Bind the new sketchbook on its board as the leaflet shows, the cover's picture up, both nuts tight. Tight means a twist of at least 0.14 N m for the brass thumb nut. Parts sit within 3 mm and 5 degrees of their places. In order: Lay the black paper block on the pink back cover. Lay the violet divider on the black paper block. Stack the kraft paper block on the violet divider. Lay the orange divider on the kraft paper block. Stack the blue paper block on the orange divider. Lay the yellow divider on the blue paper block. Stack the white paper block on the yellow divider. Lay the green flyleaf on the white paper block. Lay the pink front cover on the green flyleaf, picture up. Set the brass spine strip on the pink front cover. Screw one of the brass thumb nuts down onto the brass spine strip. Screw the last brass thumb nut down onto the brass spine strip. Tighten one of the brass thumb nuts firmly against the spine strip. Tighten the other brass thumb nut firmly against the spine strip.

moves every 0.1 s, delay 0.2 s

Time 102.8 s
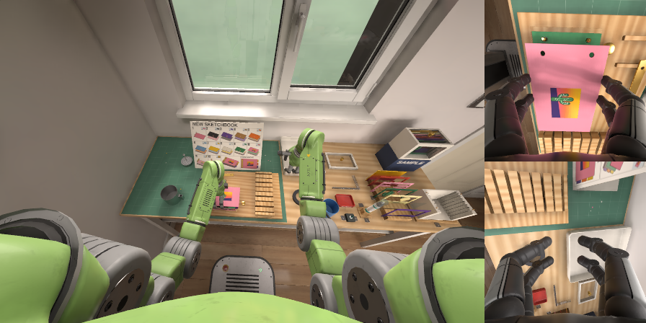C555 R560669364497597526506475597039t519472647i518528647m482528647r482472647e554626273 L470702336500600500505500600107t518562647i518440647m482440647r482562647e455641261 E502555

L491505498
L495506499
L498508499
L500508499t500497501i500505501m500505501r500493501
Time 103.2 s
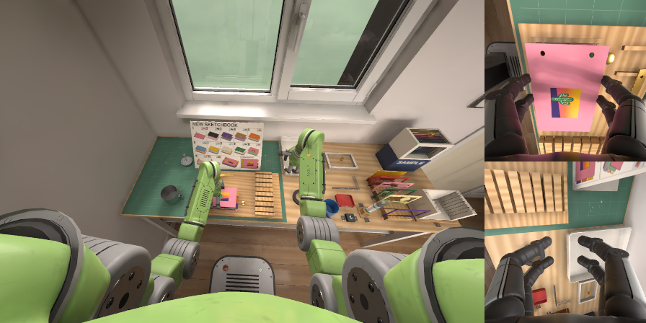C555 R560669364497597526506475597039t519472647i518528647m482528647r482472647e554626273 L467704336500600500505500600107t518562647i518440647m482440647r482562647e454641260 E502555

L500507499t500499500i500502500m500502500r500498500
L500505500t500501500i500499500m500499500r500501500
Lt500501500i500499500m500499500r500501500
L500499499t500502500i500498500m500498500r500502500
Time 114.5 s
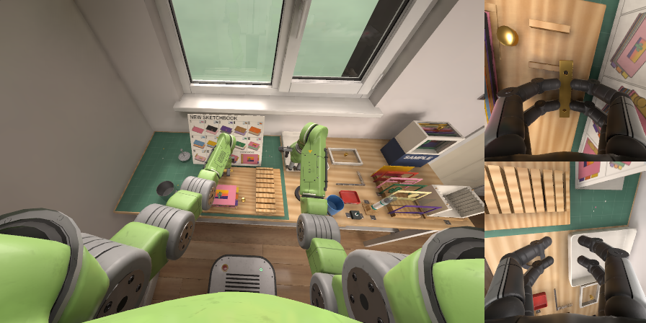C555 R560662364497597526506475597039t519472647i518528647m482528647r482472647e554625274 L474704376488599499493500600013t518515631i518486631m482485631r482514631e465622304 E502555

L499491499
L499488499500500499500
L500484498500500497500
L499479498501500494500
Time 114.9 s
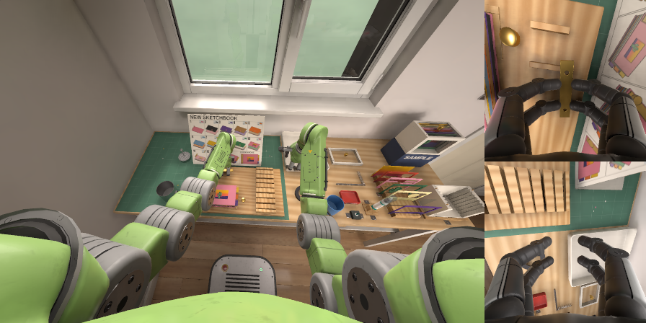C555 R560662364497597526506475597039t519472647i518528647m482528647r482472647e554625274 L474702376488599499493500600012t518515630i518487631m482486631r482515631e465622303 E502555

L499477498501500492500
L498480499500500493500
L499487499500500495500
L499494499
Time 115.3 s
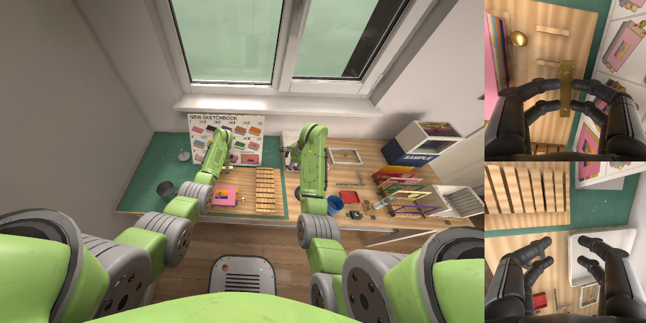C555 R560662364497597526506475597039t519472647i518528647m482528647r482472647e554625274 L474695376495600500493499600012t518515630i518487631m482486631r482515631e462624300 E502555

hold
hold
hold
L498497497500498500500
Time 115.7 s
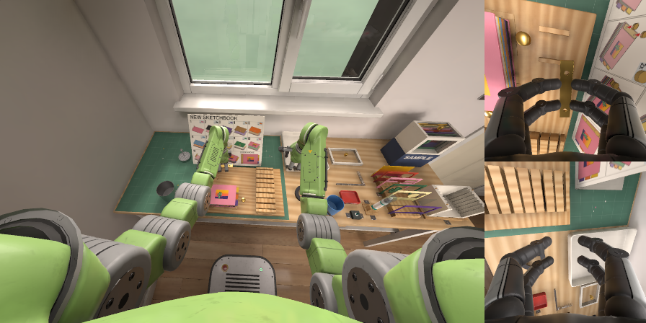C555 R560662364497597526506475597039t519472647i518528647m482528647r482472647e554625274 L474692376500600500493500600012t518515630i518487631m482486631r482515631e461625299 E502555

L497495494500494500500
L493495489500488500500
L490497484500482500500
L488497481500477499500
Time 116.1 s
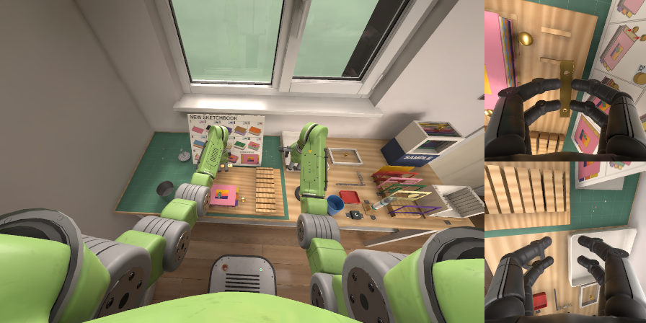C555 R560662364497597526506475597039t519472647i518528647m482528647r482472647e554625274 L474691375500600501487499599012t518515630i518487631m482486631r482515631e460626297 E502555

L488498480500475500500
L487499480499475500500
L487499479499475500500
L487498480500475500500
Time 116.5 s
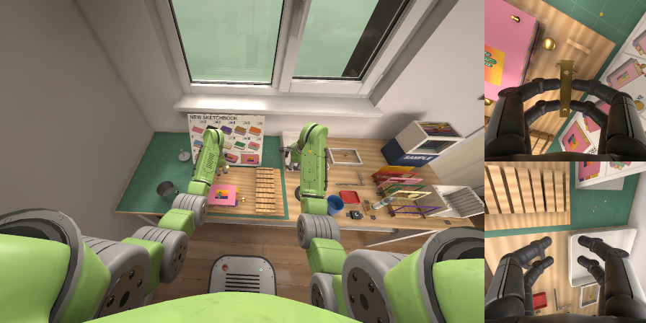C555 R560662364497597526506475597039t519472647i518528647m482528647r482472647e554625274 L469690369500600501461499592012t518515630i518487631m482486631r482515631e458630291 E502555

L487499479500475500500
L487499479499475500500
L487499479499475500500
L487499480499475500500
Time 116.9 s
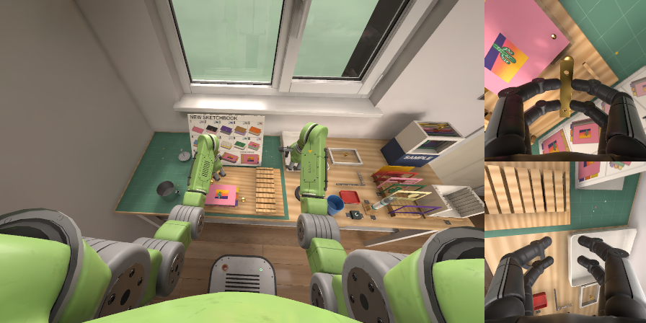C555 R560662364497597526506475597039t519472647i518528647m482528647r482472647e554625275 L464690361500600501431499572012t518515630i518487631m482486631r482515631e456635283 E502555

L487499480500475500500
L487498480500475500500
L488499480500475500500
L489501481499477500500
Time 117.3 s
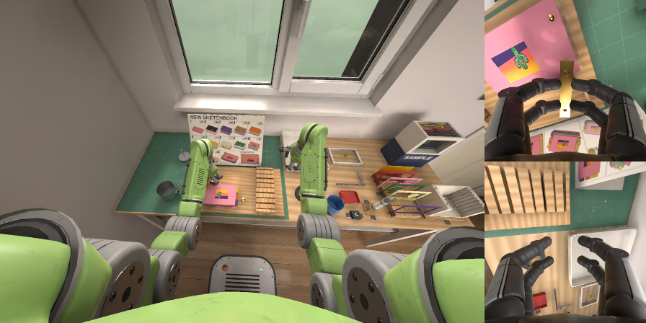C555 R560662364497597526506475597039t519472647i518528647m482528647r482472647e554625275 L458690352500600501408500539012t518515630i518487631m482486631r482515631e453639274 E502555

L490503483499481500500
L493505488499487500500
L496506493500492500500
L498505498
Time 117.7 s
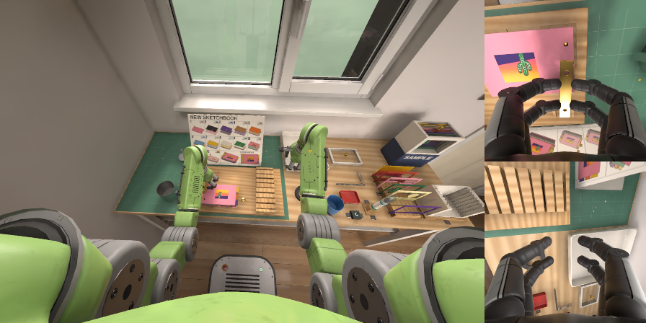C555 R560662364497597526506475597039t519472647i518528647m482528647r482472647e554625275 L454690345500600500400500510012t518515630i518487631m482486631r482515631e452641268 E502555

L499503499
hold
hold
hold
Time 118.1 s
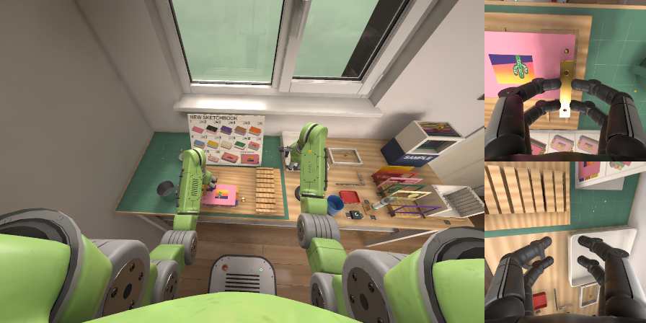C555 R560662364497597526506475597039t519472647i518528647m482528647r482472647e554625275 L453692344500600500400500505012t518515630i518487631m482486631r482515631e452641267 E502555

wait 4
L500499496
L500499492r500493496
L500500487
L500501484
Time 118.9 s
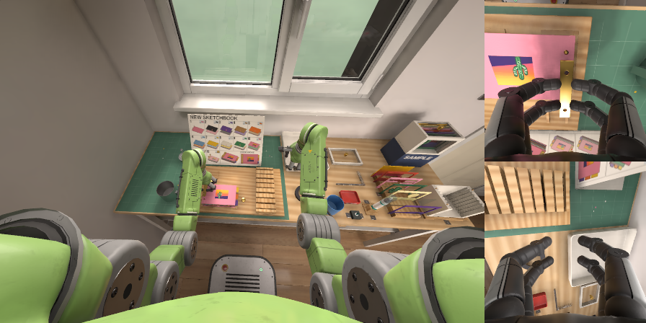C555 R560662364497597526506475597039t519472647i518528647m482528647r482472647e554625275 L453692343500600500400500505012t518515630i518487631m482486631r482515631e452641267 E502555

L500502486
L500504490
L499506495
L499507498499499500500
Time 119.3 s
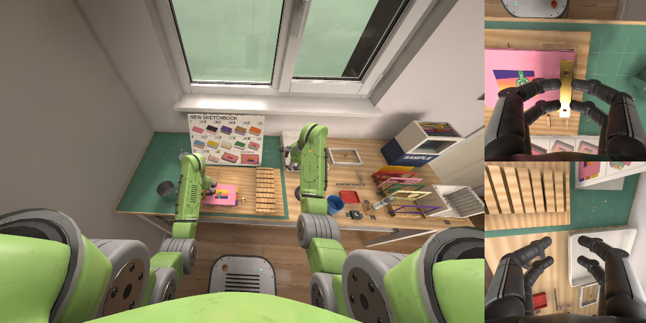C555 R560662364497597526506475597039t519472647i518528647m482528647r482472647e554625275 L453693338500600500400500505012t518515630i518487631m482486631r482515631e452642262 E502555

L500506499
L500505499t500498499i500504498m500504498r500494497
L500504499t500499499i500501499m500502499r500498499
L500502499t500501500i500499500m500499500r500501500
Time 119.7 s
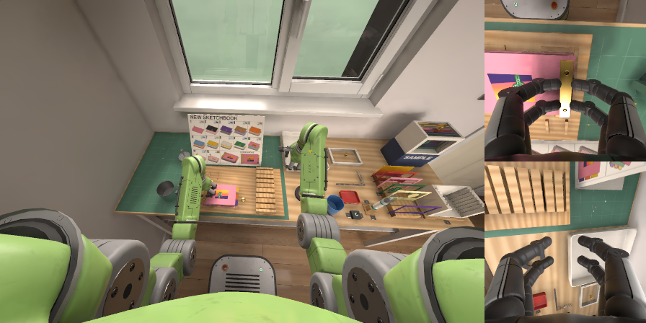C555 R560662364497597526506475597039t519472647i518528647m482528647r482472647e554625275 L453696337500600499400500504012t518515630i518487631m482486631r482515631e452643261 E502555

Lt500502500r500502500
Lt500503500i500498500m500497500r500503500
Lt500506500i500493500m500493500r500506500
L500499499i500492500m500493500r500506500
